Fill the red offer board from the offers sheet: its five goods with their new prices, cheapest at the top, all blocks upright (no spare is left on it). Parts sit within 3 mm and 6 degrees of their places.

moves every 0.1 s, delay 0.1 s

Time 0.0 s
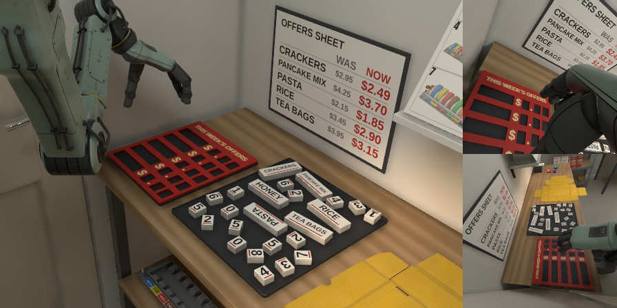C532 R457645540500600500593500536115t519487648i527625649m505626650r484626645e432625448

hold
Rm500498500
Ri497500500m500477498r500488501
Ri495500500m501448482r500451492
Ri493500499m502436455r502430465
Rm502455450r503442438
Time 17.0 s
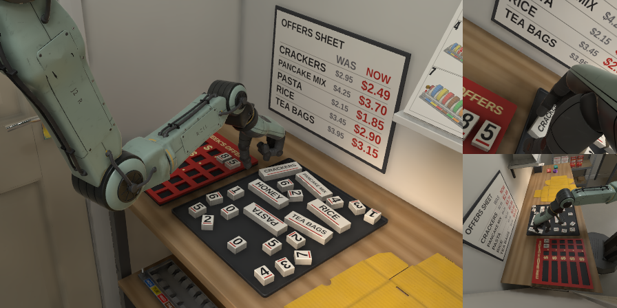C532 R524681526495599511582498557023t520527649i520586650m508552589r486549580e451629431

R554500477507505504500
R549501479506505504500
R542501483505505503500
R531503487504503502500
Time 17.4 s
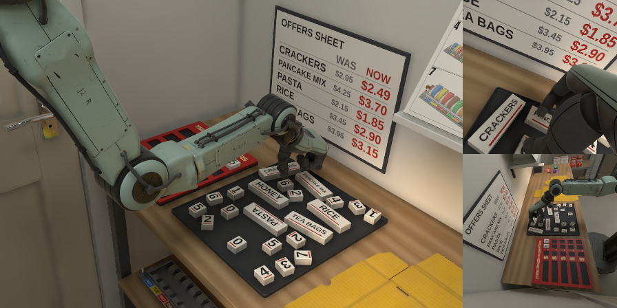C532 R546681516489597521586498550023t520527649i520586650m508552589r486549580e461627430

R520503491503502501500
R510502496
hold
hold
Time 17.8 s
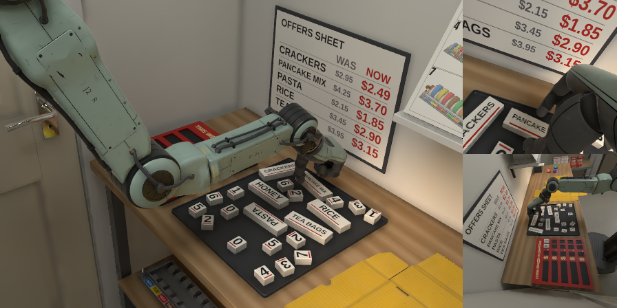C532 R554682513488596525588498548023t520527649i520586650m508552589r486549580e466625430

hold
R505505501
R510511503
R507514503
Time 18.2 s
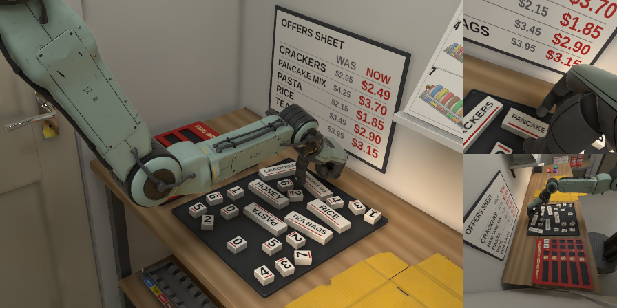C532 R555683513489596525588498548023t520527649i520586650m508552589r486549580e467625430

R502514501t500501500i500497500
R500509500t500504500i501494500
R500503500i501493500
Rt500504500i501493500
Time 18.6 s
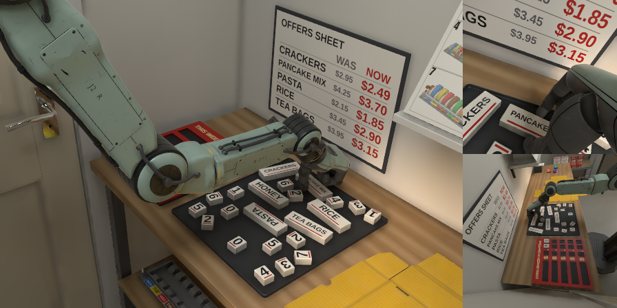C532 R556688514489596525588498548019t520529649i520582650m508552589r486549580e469624432

R500499500t500499500i500498499
R499496500t500503499i500496498m500500499r500500499
R499491500i500496499m500500497r500500497
R500486500t500505499m500500496r500500496
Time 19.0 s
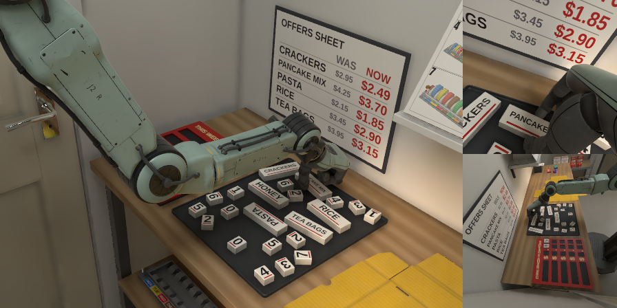C532 R556687514489596525588498548017t520529648i521579650m508552589r486549579e469624432

R499483500m500500496
R494487500m500500497r500501497
R486492502
R472496505500499501500
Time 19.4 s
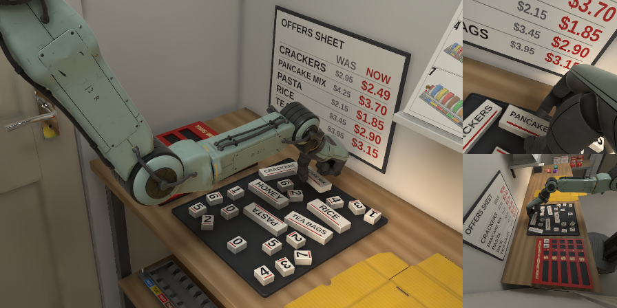C532 R554681514489596525588498548017t519530648i521579650m508553584r486549575e467624431

R459497507500498501500
R449499508500498500500
R443499509500498500500
R441500509500497500500
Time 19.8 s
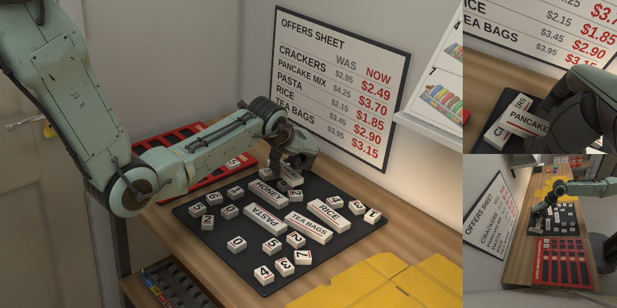C532 R535680518488596525587498550017t519530648i521579650m508552584r486550574e457629427

R441501510500497501500
R441501510500497501500
R441500510
R441500509500498501500
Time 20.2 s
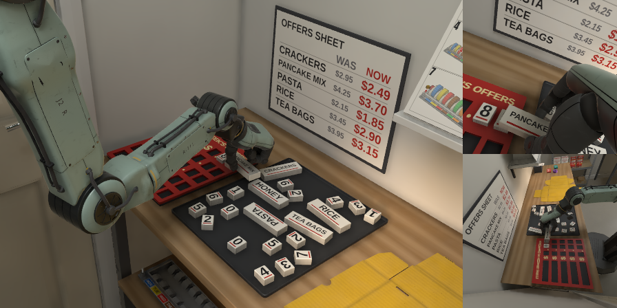C532 R509680524488596524585497553017t519530648i521579650m508552584r486550574e444632421

R441501509500497501500
R441501510500497501500
R441500510500497501500
R441500509500497501500
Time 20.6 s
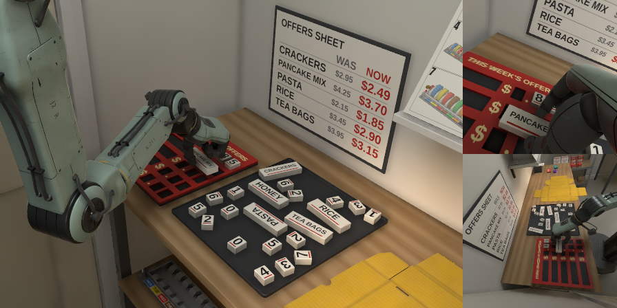C532 R482680529487596524583497556017t519530648i521579650m508552584r486550574e437633415

R441500510500497501500
R441500510500497501500
R442500510500497501500
R447502509
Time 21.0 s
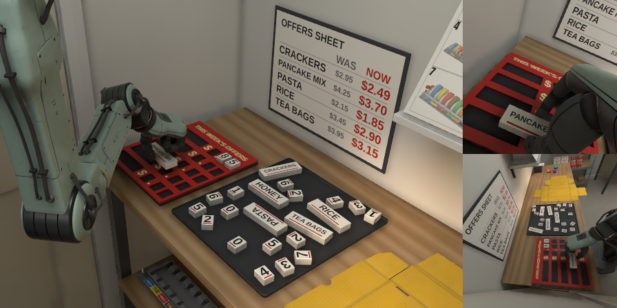C532 R456680534486596523581497559017t519530648i521579650m508552584r486550574e434633414

R455503508500498501500
R467504505
R479505503500498501500
R490503502
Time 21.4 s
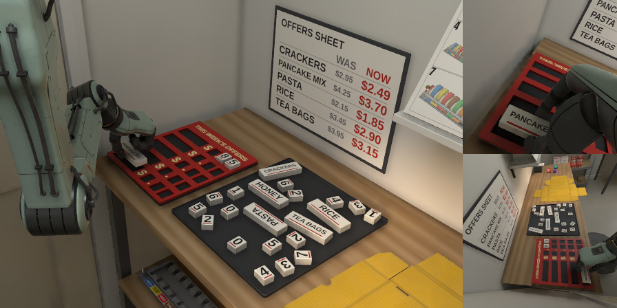C532 R438682538486596523580497560017t519530648i521579650m508552584r486550574e432633417

hold
R501500500500500501500
R501499500
R500500500
